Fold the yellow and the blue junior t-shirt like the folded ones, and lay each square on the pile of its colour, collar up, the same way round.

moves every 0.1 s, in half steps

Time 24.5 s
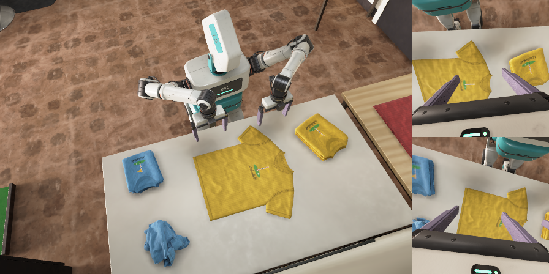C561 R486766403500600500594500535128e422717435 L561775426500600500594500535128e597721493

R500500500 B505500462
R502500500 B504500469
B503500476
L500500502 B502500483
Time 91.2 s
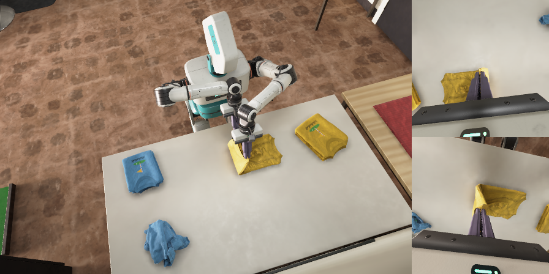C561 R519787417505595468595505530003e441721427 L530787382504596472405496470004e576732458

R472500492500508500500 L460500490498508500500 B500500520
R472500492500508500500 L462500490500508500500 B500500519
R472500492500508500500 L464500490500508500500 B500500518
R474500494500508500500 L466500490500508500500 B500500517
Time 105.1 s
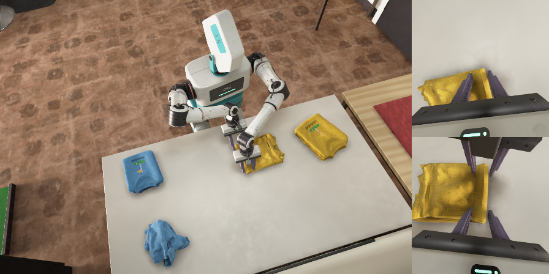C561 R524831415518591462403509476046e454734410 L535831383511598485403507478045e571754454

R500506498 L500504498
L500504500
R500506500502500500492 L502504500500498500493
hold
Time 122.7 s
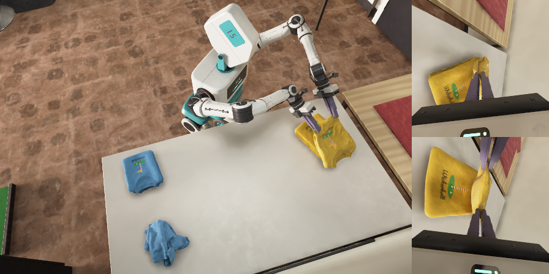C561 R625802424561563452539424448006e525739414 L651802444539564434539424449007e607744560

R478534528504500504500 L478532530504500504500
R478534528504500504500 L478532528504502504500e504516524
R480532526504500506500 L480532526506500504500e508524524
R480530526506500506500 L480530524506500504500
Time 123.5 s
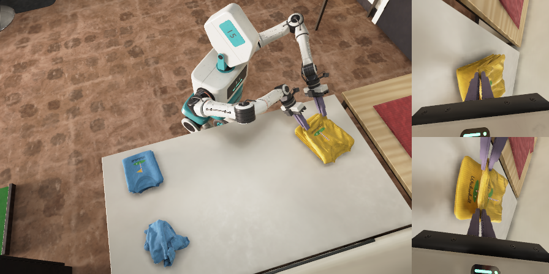C561 R616815435557570456543430443006e527742415 L643815456536570438543429444007e608750569

R482522522504500504500 L482522520504500504500
R486520518 L486520518504500504500e502516516
R490516514502500502500 L490516514504500502500e504520512
R492510510502500502500 L492512510504500502500
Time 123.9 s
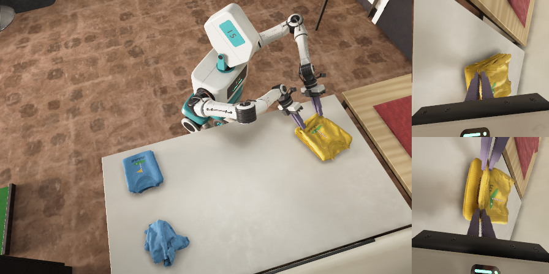C561 R613819439556571458544431442006e529743416 L640819459534572440544431442007e609753572

R494506506 L494506506
R498504504
L500502502
hold
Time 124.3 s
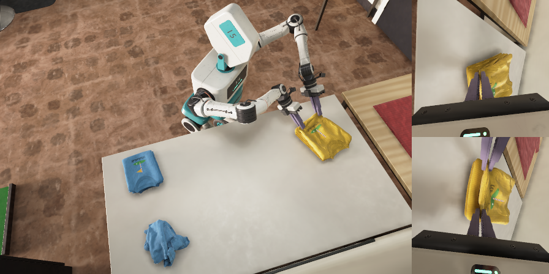C561 R613819440556572458544431442006e529743416 L639819460534573441544432442007e609753573

hold
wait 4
R500502504 L500502504
R500502510502500500500 L498502510
R500504514 L498504514
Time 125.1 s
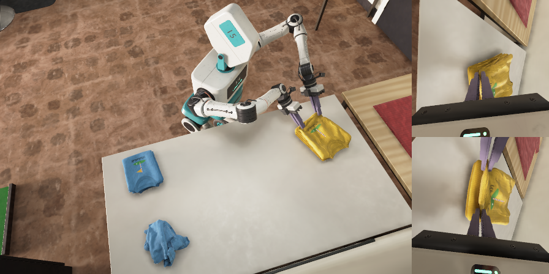C561 R613820441556572458544432442006e529743417 L639820461534573441544432442007e609753574

R498504514 L500504514
R498504512 L502504510
R500504508500500500512 L500504508500500500511
R500502504
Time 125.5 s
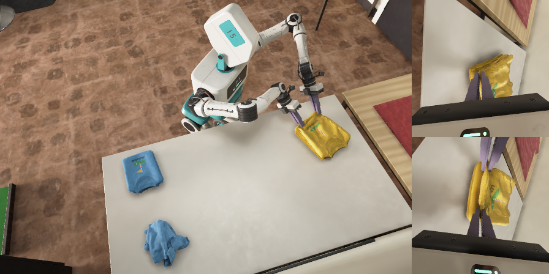C561 R613820443556571458544431442006e530743418 L639820463534573440544431442007e608754576

R498500502500500502522 L498500504500500500521
R496498504 L496498506
R492498508500500500504 L494496508500500502521
R490494514 L490494512
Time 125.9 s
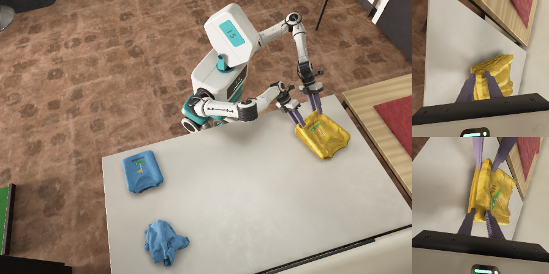C561 R611820445556572458544432442032e530743419 L638820465534573440544432442032e608755578

R486492518 L486492518
R484490522502500502500 L482488522502500500500
R480486526504500504504 L480486524504500502504
R478480526506500504500 L480480526506500504500
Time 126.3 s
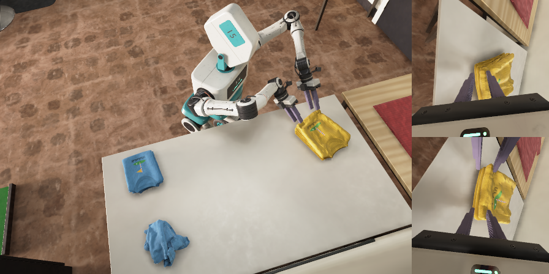C561 R608817450555573459545433440036e530741420 L634817470533574442545433441036e606755583

R480476524506500504504 L480476526506500506504
R488480514504500504500 L486482516506500504500
R496488506 L496488506
R500488502504500502500 L500486500504500502500e496482496
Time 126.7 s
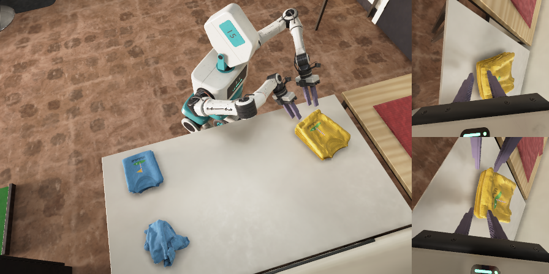C561 R605813453553576462547436439040e529739420 L632813473531577444547436438040e604753585

R500478502506500504500 L500478502504500504500
R498468502506500506500 L498468502506500504500
R500462500506500506500 L498462500508500506500
R502456498508500506500 L502456496508500506500
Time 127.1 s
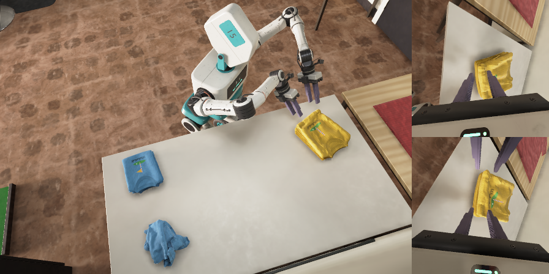C561 R605806453550580466549441435040e527737419 L632805473528581448549441435040e604749583

R504452492508500506500 L504452492508500506500
R510446478510500506500 L510448478510500508500
R516442464510500508500 L518444464510500508500
R522444452510500508500 L522444454510500508500
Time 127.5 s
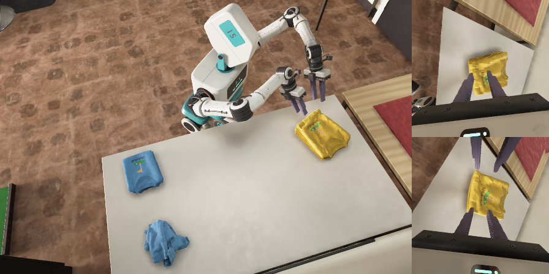C561 R608793447545585472552449431040e523736415 L635794467523586455552449431040e604743574

R522450454510500508500 L522448454510500508500
R516464466506500506500 L516462464
R510478480504500502500 L510476478502500502500
R506490492 L506488492
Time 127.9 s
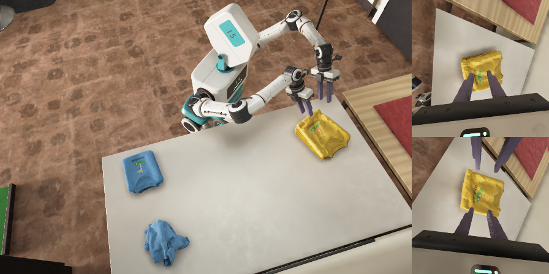C561 R611786441542588476554455429040e522736413 L637786461520589458554455429040e604738561

R502496496
hold
R500500500
hold
B493500500
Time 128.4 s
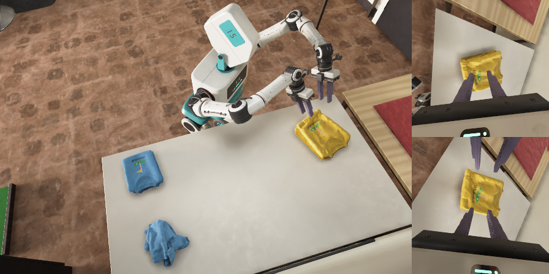C561 R611786440542587476554455429040e522736413 L638786461520589458554454429040e604738560

B480500500
B466500500
B455500500
B446500500
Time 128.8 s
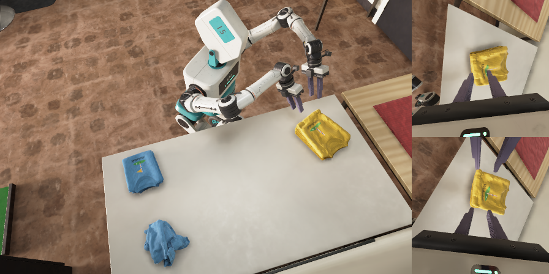C561 R598786449542587476554455429040e511736420 L624786470520589458554454429040e593738568

B441500499
B440500499
B443500500
L502500500502500500500 B448500500
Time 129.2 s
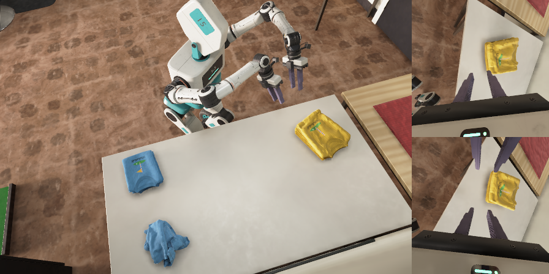C561 R576786464542587476554454429040e489736435 L602786484520589458554454429040e572738582

B457500500
B468500500
B481500500
L502504498 B494500499
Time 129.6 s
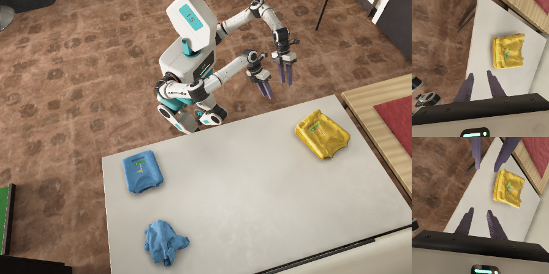C561 R565786471543587476553454429040e476736444 L592786491520589459553455429040e559738590

B500500492
B501500481
L498500498 B500500468
R498498498 B500500457
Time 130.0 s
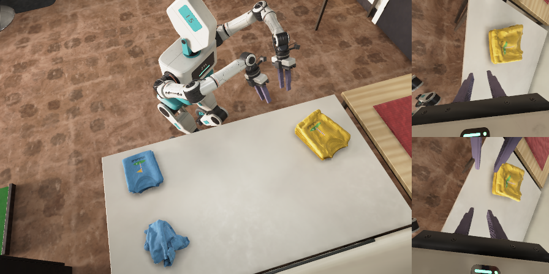C561 R560786462541587473548454425040e471736442 L588786481517589457548455425040e562738584

Re498492504 L500500496 B500500448
B500500440
R498500500 B499500433
L498500500 B499500428
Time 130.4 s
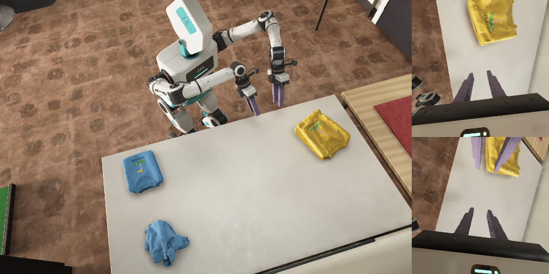C561 R543786442535587466533455417040e452735440 L574786454509589455533455417040e567738562

B500500426
B500500425
L500500498 B500500426
B500500429
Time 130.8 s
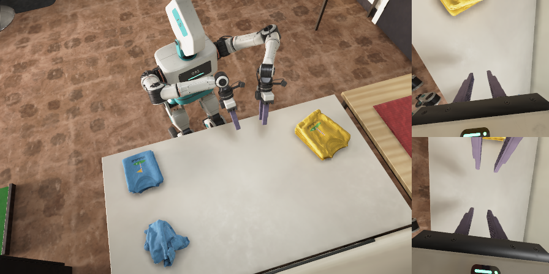C561 R517786423526587459513455412040e428735442 L550786428498589454513455412040e569738534

B500500435
L502500502 B500500442
B500500451
B500500461
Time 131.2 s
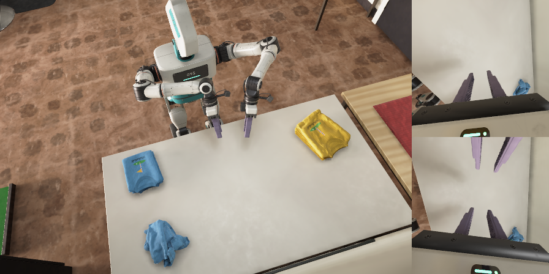C561 R496786413519587455498455411040e410735447 L530786412490589455498455411040e566738513

R502500500 B500500471
L502500502 B500500483
R504500502 L504500502 B502500494
B511500500
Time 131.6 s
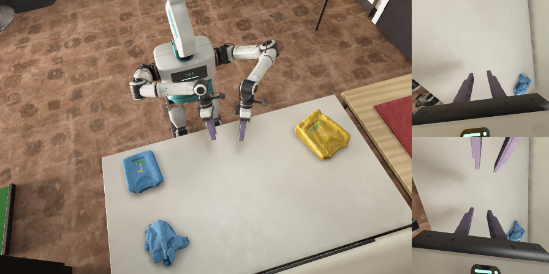C561 R491786411517587454494454411040e405735449 L524786409489589456494455411040e564738506

B525500501
B539500500
B550500500
R500502498 B556500500
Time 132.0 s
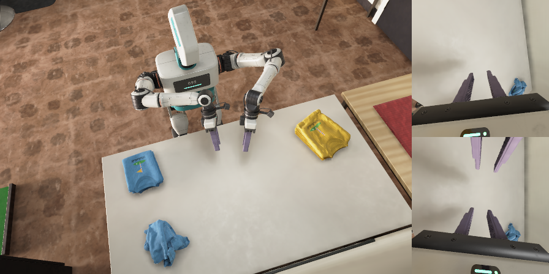C561 R496786393517587454494454411040e410735434 L529786391488589455494455411040e568738491

B556500499
B551500499
B542500500
B529500500
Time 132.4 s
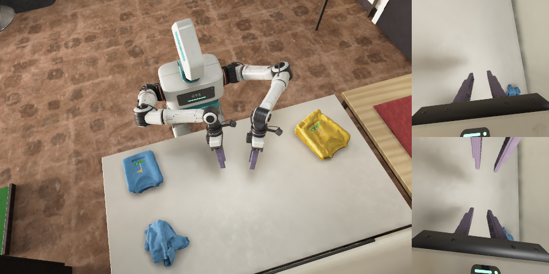C561 R502786372516588455494455411040e416735412 L535786370488589456494455411040e574738469

B513500500
hold
hold
hold
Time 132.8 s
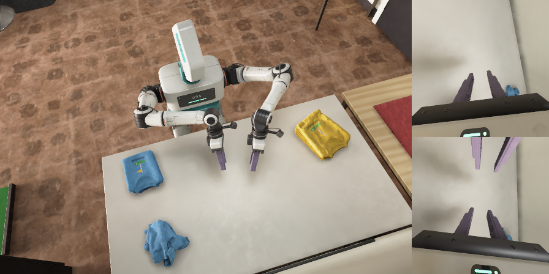C561 R502786371517587454494455411040e416735409 L535786369488589456494455411040e575738466

hold
hold
hold
R494502494500502498500
R488502486500506496504
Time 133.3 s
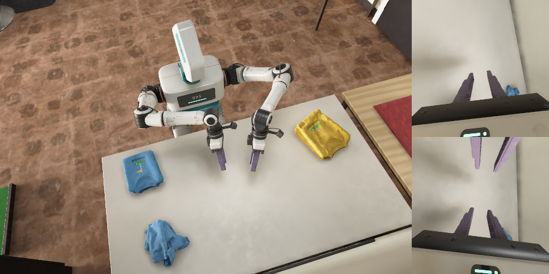C561 R501786371517587454493455411040e416735409 L535786369488589456494455411040e575738466

R476504474502512494500
R466506464502518490508
R458510454502522486500
R454510448502524484504
